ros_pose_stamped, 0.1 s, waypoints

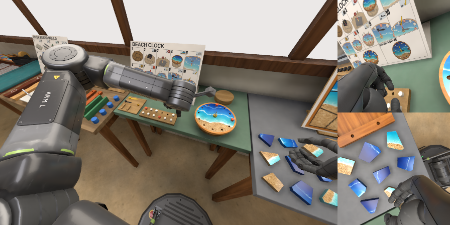R 435 -271 899, 71 34 -61, -55 -26 -79, 20, tips 15 30 125, 21 65 125, 4 65 125, -13 65 121, -27 67 109. L 488 151 857, 4 3 -100, -83 -56 -5, 8, tips 17 -31 107, 18 -63 108, 7 -44 74, -10 -41 66, -22 -39 60. Base. Camera 159 31 1253, 59 29 -75, 37 -93 -7
right_pose: {position: {x: 0.4354, y: -0.2709, z: 0.8995}, orientation: {x: -0.760, y: 0.478, z: -0.233, w: 0.373}}
right_gripper: {position: 0.0202}
right_thumb: {thumb_x: 0.0154, thumb_y: 0.0295, thumb_z: 0.1246}
right_index: {index_x: 0.0211, index_y: 0.0647, index_z: 0.1250}
right_middle: {middle_x: 0.0045, middle_y: 0.0647, middle_z: 0.1249}
right_ring: {ring_x: -0.0128, ring_y: 0.0649, ring_z: 0.1211}
right_little: {little_x: -0.0272, little_y: 0.0666, little_z: 0.1091}
left_pose: {position: {x: 0.4876, y: 0.1508, z: 0.8572}, orientation: {x: -0.883, y: 0.469, z: -0.012, w: 0.021}}
left_gripper: {position: 0.0075}
left_thumb: {thumb_x: 0.0171, thumb_y: -0.0308, thumb_z: 0.1068}
left_index: {index_x: 0.0177, index_y: -0.0628, index_z: 0.1078}
left_middle: {middle_x: 0.0066, middle_y: -0.0439, middle_z: 0.0741}
left_ring: {ring_x: -0.0099, ring_y: -0.0406, ring_z: 0.0664}
left_little: {little_x: -0.0216, little_y: -0.0390, little_z: 0.0595}
base: {forward: 0.0000, left: 0.0000, turn_left: 0.000}

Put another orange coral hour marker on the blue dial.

right_pose: {position: {x: 0.4353, y: -0.2717, z: 0.8992}, orientation: {x: -0.760, y: 0.479, z: -0.233, w: 0.373}}
right_gripper: {position: 0.0206}
right_thumb: {thumb_x: 0.0154, thumb_y: 0.0284, thumb_z: 0.1238}
right_index: {index_x: 0.0220, index_y: 0.0655, index_z: 0.1250}
right_middle: {middle_x: 0.0045, middle_y: 0.0650, middle_z: 0.1246}
right_ring: {ring_x: -0.0128, ring_y: 0.0648, ring_z: 0.1211}
right_little: {little_x: -0.0279, little_y: 0.0668, little_z: 0.1090}
left_pose: {position: {x: 0.4766, y: 0.2066, z: 0.8436}, orientation: {x: -0.860, y: 0.510, z: -0.013, w: 0.020}}
left_gripper: {position: 0.0084}
left_thumb: {thumb_x: 0.0172, thumb_y: -0.0309, thumb_z: 0.1068}
left_index: {index_x: 0.0179, index_y: -0.0619, index_z: 0.1077}
left_middle: {middle_x: 0.0066, middle_y: -0.0440, middle_z: 0.0744}
left_ring: {ring_x: -0.0099, ring_y: -0.0406, ring_z: 0.0660}
left_little: {little_x: -0.0212, little_y: -0.0391, little_z: 0.0593}
base: {forward: 0.0006, left: -0.0002, turn_left: 0.000}
